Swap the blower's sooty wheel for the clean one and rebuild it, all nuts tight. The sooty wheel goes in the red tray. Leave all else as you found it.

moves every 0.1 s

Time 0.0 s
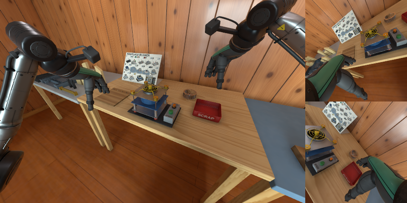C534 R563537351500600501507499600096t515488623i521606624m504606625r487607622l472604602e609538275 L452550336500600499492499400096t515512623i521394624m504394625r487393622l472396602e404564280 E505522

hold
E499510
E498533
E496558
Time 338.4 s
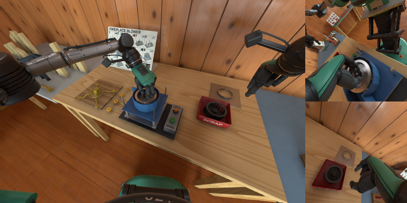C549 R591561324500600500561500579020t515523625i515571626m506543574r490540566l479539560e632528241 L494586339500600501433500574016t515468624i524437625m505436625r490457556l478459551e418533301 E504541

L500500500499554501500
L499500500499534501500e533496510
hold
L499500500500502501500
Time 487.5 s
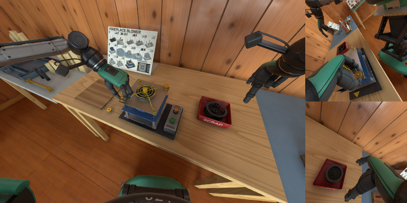C549 R591562323500600500561500579096t515488623i523606624m506606626r490540566l478539560e632527240 L471578328500600500405500532018t515471624i525438626m506438625r490457556l478458551e392523279 E504541

L500500498500516500500
L500499500500510500500i499504499
Li500503499
hold
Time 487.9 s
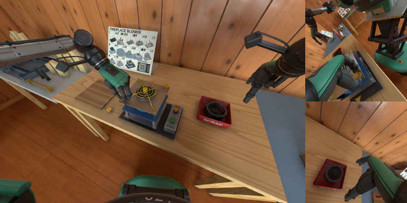C549 R591562323500600500561500579096t515488623i523606624m506606626r490540566l478539560e632527240 L470578328501600499411501546018t514472624i524440626m507437625r490457556l478458551e394523282 E504541

hold
Lt498493498i499503499m500503499
Lt499498500i500501500m500501500
Lt500501500i500499500m500499500
Lt500501500i500498500
Lt499502500i500498500m500498500
L500499500500499500500t499502500i500497500m500497500
L500494500t499505500i500493500m500494500r500501501l500501501
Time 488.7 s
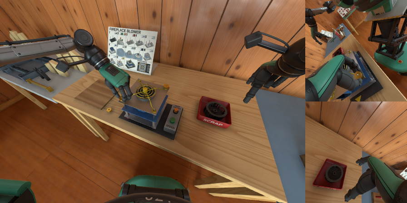C549 R591562323500600500561500579096t515488623i523606624m506606626r490540566l478539560e632527240 L470578328500600500411501545024t515475625i524437626m507434626r490457556l478458551e394523282 E504541

L500487500500498500500t500509500i500488500m500491500r500501502
L500479500500496500500t500506500r500502506l501502505e498491496
L499474501500494500500t501503500r500501505l501501504e497489494
L494473512500489500500l501501506
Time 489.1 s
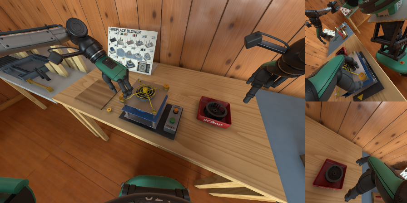C549 R591562323500600500561500579096t515488623i523606624m506606626r490540566l478539560e632527240 L470570329500600500408500540041t515481625i524426626m507426626r490459561l478460555e393520281 E504541

L489475525500482500500t500499500r500500502
L485482537500476500500r500500502l501501503
L482489545500473500500r500500502l500500502
L481497548500472500500r500500502l500500501e505496503
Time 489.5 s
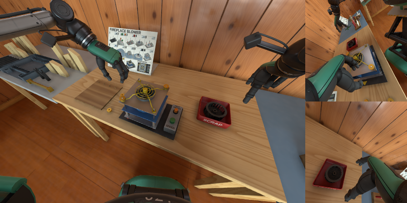C549 R591562323500600500561500579096t515488623i523606624m506606626r490540566l478539560e632527240 L464563344500600500400500508040t515481625i524425626m507425626r490459563l479461559e394519281 E504541

L481502548500472500500r500500502l500500501e506496506
L481510547501473500500r500500502e506500507
L482520543501475500500e507502508
L486533534501481500500
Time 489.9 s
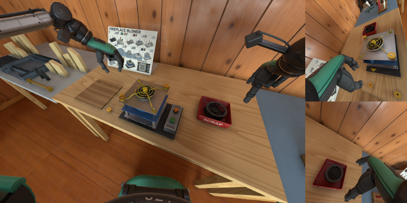C549 R591562323500600500561500579096t515488623i523606624m506606626r490540566l478539560e632527240 L456566363500600499405500468040t515481625i524425626m507425626r490459566l479461560e396518284 E504541

L491542524501487500500
L495548513501492500500
L498548505
L500544501e502513504
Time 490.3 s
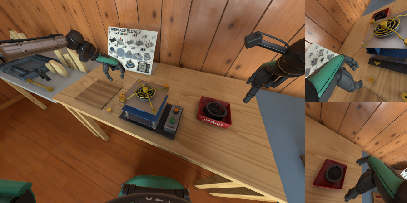C549 R591562323500600500561500579096t515488623i523606624m506606626r490540566l478539560e632527240 L454583370501600499410500456040t515481625i524425626m507425626r490459566l479461560e398524287 E504541

L500539500
L500534500
L500530499
L500525499
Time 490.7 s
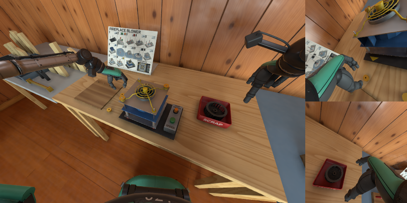C549 R591562323500600500561500579096t515488623i523606624m506606626r490540566l478539560e632527240 L454601370501600500410500456040t515481625i524425626m507425626r490459566l479461560e399530288 E504541

L500520500
L500515500
L500511500
L500505500
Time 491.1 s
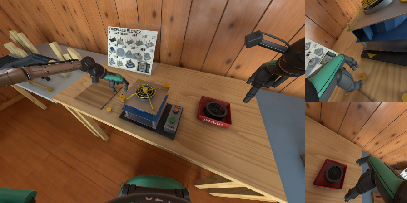C549 R591562323500600500561500579096t515488623i523606624m506606626r490540566l478539560e632527240 L454608370501600500410501456040t515481625i524425626m507425626r490459566l479461560e400533289 E504541

hold
hold
hold
L500506500
L499513500500500501500
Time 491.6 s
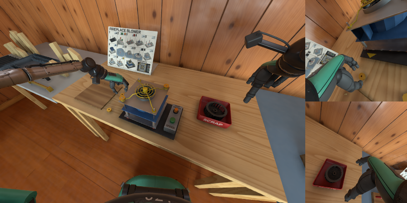C549 R591562323500600500561500579096t515488623i523606624m506606626r490540566l478539560e632527240 L454609370501600500410501456040t515481625i524425626m507425626r490459566l479461560e400534289 E504541

L499515500e504503503
L500514500
L501511501
L500508500
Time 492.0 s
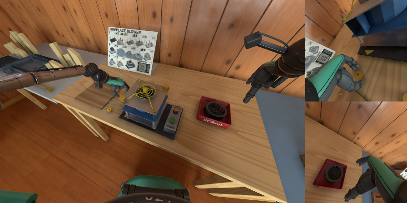C549 R591562323500600500561500579096t515488623i523606624m506606626r490540566l478539560e632527240 L453615370500600500410500456040t515481625i524425626m507425626r490459566l479461560e402536291 E504541

hold
hold
hold
L500500500
Lt500496500i500505500m499504500
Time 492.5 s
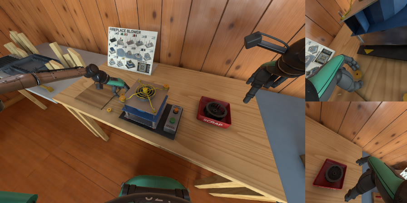C549 R591562323500600500561500579096t515488623i523606624m506606626r490540566l478539560e632527240 L453616370500600500410500456040t515481625i524425626m507425626r490459566l479461560e402537291 E504541

Lt500494500i500507500m499506500
Lt500494500i500507500m500506500
Lt500495500i499507500m500506500
Lt500495500i499507500m500506500
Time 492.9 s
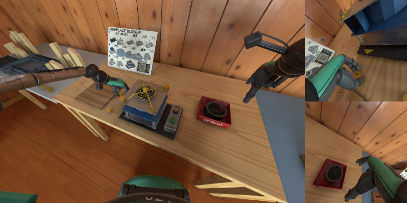C549 R591562323500600500561500579096t515488623i523606624m506606626r490540566l478539560e632527240 L453617370500600500410500456026t515474625i524433626m506432626r490459566l479461560e402537291 E504541

Lt500495500i500507500m500506500
Lt500495499i500507499m500506499
Lt500497499i500503499m500502499
Lt501492497i499504498m500503498r500500499l500500499
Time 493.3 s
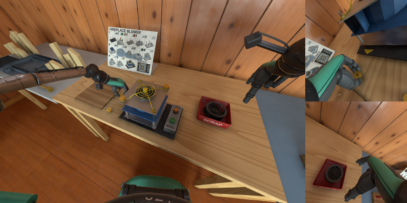C549 R591562323500600500561500579096t515488623i523606624m506606626r490540566l478539560e632527240 L453617370500600500410500456020t515473625i524439626m506437626r490459566l479461560e402537291 E504541

Lt501486496i499505498m500504498r500500497l501500497
L500499500t502486496i499506498m500505498
L500495499t501487497m500506498r500500497
L500491499i499507498r500500497l501500497
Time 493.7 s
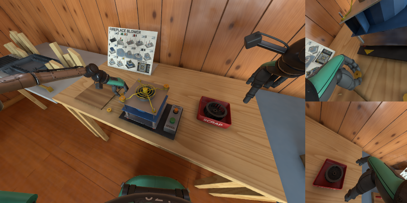C549 R591562323500600500561500579096t515488623i523606624m506606626r490540566l478539560e632527240 L453615370500600500410500456018t515471624i524438626m507436625r490459562l479461557e402536290 E504541

L500489500
L500489500r500500497
L500493500r500500497l500500498
hold
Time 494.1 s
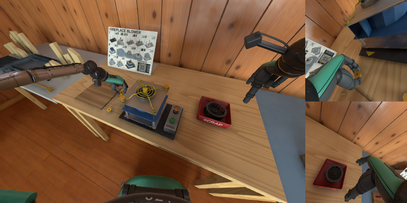C549 R591562323500600500561500579096t515488623i523606624m506606626r490540566l478539560e632527240 L453612370500600500410500456018t515471624i524439626m507436625r490460559l479461554e401535290 E504541

hold
L500493500t502488497r500499498l500499498
L500485500
L500476499
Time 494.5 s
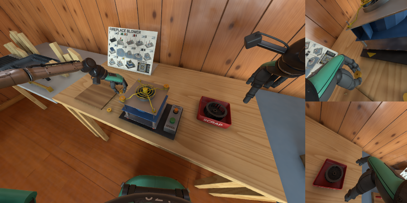C549 R591562323500600500561500579096t515488623i523606624m506606626r490540566l478539560e632527240 L453608370500600500410500456018t515471624i524439626m507437625r491459557l479460552e400534289 E504541

L500470499r499499499l500499499e496486497
L500462500e496482496
L501456499e496481495
L500450499r500498499l500499500e497482496
